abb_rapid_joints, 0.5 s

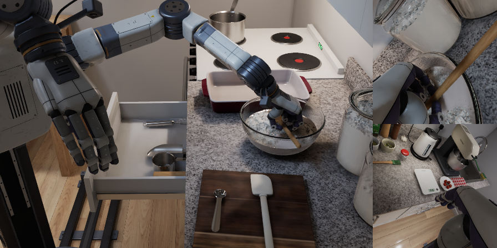R joints 122 12 -87 66 -95 90 -126, 625 -12 550, 0 0 -100, 100 0 0, 96, tips 15 -12 123, 21 106 124, 4 106 125, -13 107 122, -28 104 102. L joints -50 106 35 82 66 -59 62, 536 646 226, -8 8 -99, -66 -75 0, 3, tips 17 -33 107, 19 -57 108, 7 -45 65, -10 -42 58, -22 -41 52. Torso joints 712. Base. Camera 1110 -230 908, -64 55 -54, 66 75 -2
T_ROB_R: MoveAbsJ [122.2,11.6,-87.4,65.6,-95.0,89.6,-126.0], vmax, fine, tool0;
T_ROB_R: g_MoveTo 96.0;
T_ROB_R: Set_thumb [14.9,-12.0,123.1];
T_ROB_R: Set_index [21.1,105.6,124.2];
T_ROB_R: Set_middle [3.9,106.3,125.3];
T_ROB_R: Set_ring [-12.5,106.7,121.6];
T_ROB_R: Set_little [-28.1,104.4,102.2];
T_ROB_L: MoveAbsJ [-50.3,105.9,34.7,81.8,65.6,-59.1,62.4], vmax, fine, tool0;
T_ROB_L: g_MoveTo 2.9;
T_ROB_L: Set_thumb [17.3,-33.0,107.3];
T_ROB_L: Set_index [18.7,-57.3,108.3];
T_ROB_L: Set_middle [6.8,-44.5,64.8];
T_ROB_L: Set_ring [-9.8,-41.8,58.1];
T_ROB_L: Set_little [-21.6,-41.3,52.4];
Set_torso [711.7];
Set_base [0.0,0.0,0.0];

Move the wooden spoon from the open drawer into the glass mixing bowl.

T_ROB_L: MoveAbsJ [-50.4,105.9,34.7,81.9,65.5,-59.0,62.5], vmax, fine, tool0;
T_ROB_L: g_MoveTo 15.2;
T_ROB_L: Set_thumb [17.4,-25.6,106.5];
T_ROB_L: Set_index [17.7,-68.3,107.2];
T_ROB_L: Set_middle [5.8,-43.5,73.0];
T_ROB_L: Set_ring [-9.8,-41.8,62.3];
T_ROB_L: Set_little [-21.6,-39.4,55.3];
Set_base [0.1,-0.1,0.0];
